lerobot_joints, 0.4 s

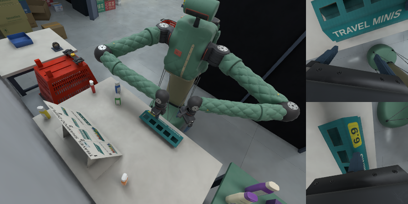R joints 87 22 -94 110 -95 86 8, 645 92 65, 0 0 -100, -99 16 0, 0. L joints 90 64 -97 131 81 -79 29, 591 256 72, 9 -7 -99, -63 -78 0, 110. Torso joints 594. Base. Camera 1187 278 891, -59 -26 -76, -53 84 12
{"right_j1.pos": 87.2, "right_j2.pos": 21.7, "right_j3.pos": -94.0, "right_j4.pos": 109.9, "right_j5.pos": -94.7, "right_j6.pos": 85.9, "right_j7.pos": 7.7, "right_grip.pos": 0, "left_j1.pos": 89.6, "left_j2.pos": 64.1, "left_j3.pos": -97.3, "left_j4.pos": 131.5, "left_j5.pos": 80.8, "left_j6.pos": -78.5, "left_j7.pos": 29.2, "left_grip.pos": 100, "t1.pos": 593.9, "forward.pos": 0.0, "left.pos": 0.0, "turn_left.pos": 0.0}

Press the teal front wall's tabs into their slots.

{"right_j1.pos": 87.2, "right_j2.pos": 21.7, "right_j3.pos": -94.0, "right_j4.pos": 110.1, "right_j5.pos": -94.7, "right_j6.pos": 85.9, "right_j7.pos": 7.8, "right_grip.pos": 0, "left_j1.pos": 92.4, "left_j2.pos": 60.8, "left_j3.pos": -98.2, "left_j4.pos": 124.1, "left_j5.pos": 87.1, "left_j6.pos": -81.8, "left_j7.pos": -7.1, "left_grip.pos": 100, "t1.pos": 592.5, "forward.pos": -0.1, "left.pos": 0.1, "turn_left.pos": 0.0}
